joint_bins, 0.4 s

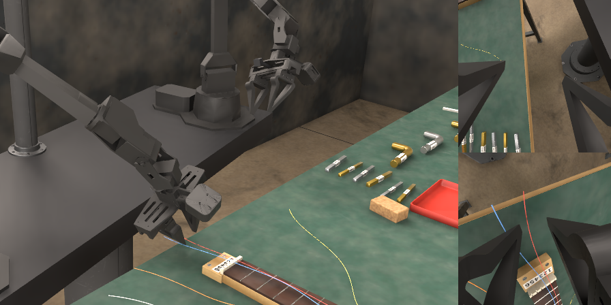R joints 37 7 121 26 31 29, 361 -187 881, 17 41 -90, 16 89 43, 30. L joints 35 -5 113 36 53 71, 333 167 1011, 5 -60 -80, -80 45 -40, 66. Camera 860 -1053 1490, -41 82 -41, 88 47 6

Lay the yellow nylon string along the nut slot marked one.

119 101 130 119 153 134 157 128 128 128 128 128 128 255
